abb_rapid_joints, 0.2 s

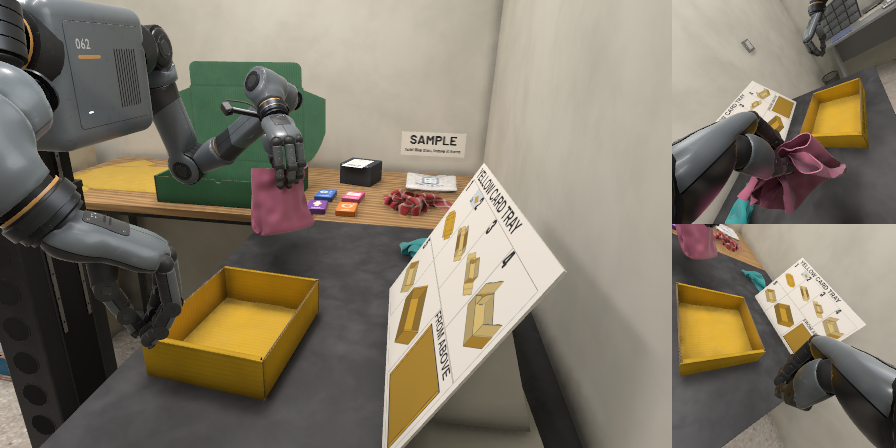R joints 99 126 -122 123 114 -34 -36, 421 -444 180, 0 0 -100, 84 54 0, 0, tips 17 42 123, 24 53 124, 6 50 125, -13 51 121. L joints 4 14 -5 126 -135 87 149, 436 44 202, 11 -15 -98, -56 81 -19, 0, tips 17 -41 125, 24 -56 126, 6 -56 126, -13 -49 120. Torso joints 704. Base. Camera 681 -813 444, -14 92 -35, 99 16 1
T_ROB_R: MoveAbsJ [98.7,125.7,-122.3,123.2,114.3,-34.1,-35.6], vmax, fine, tool0;
T_ROB_R: g_MoveTo 0.0;
T_ROB_R: Set_thumb [16.7,41.9,122.6];
T_ROB_R: Set_index [24.0,53.1,124.4];
T_ROB_R: Set_middle [5.6,50.4,124.7];
T_ROB_R: Set_ring [-13.0,51.5,120.8];
T_ROB_L: MoveAbsJ [4.1,13.5,-5.1,125.6,-134.9,86.8,149.3], vmax, fine, tool0;
T_ROB_L: g_MoveTo 0.0;
T_ROB_L: Set_thumb [16.6,-40.5,124.7];
T_ROB_L: Set_index [24.3,-56.4,125.7];
T_ROB_L: Set_middle [5.6,-55.5,126.2];
T_ROB_L: Set_ring [-12.8,-49.1,120.0];
Set_torso [703.6];
Set_base [0.0,0.0,0.0];

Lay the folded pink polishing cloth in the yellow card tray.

T_ROB_R: Set_thumb [16.8,43.0,122.2];
T_ROB_R: Set_index [24.0,50.9,123.6];
T_ROB_R: Set_middle [5.6,50.0,124.5];
T_ROB_R: Set_ring [-12.6,51.5,120.8];
T_ROB_L: MoveAbsJ [10.7,12.7,-8.3,120.3,-133.9,89.5,147.8], vmax, fine, tool0;
T_ROB_L: Set_thumb [19.7,-63.9,115.9];
T_ROB_L: Set_index [23.3,-42.2,120.0];
T_ROB_L: Set_middle [5.6,-46.3,121.9];
T_ROB_L: Set_ring [-13.0,-49.5,120.7];
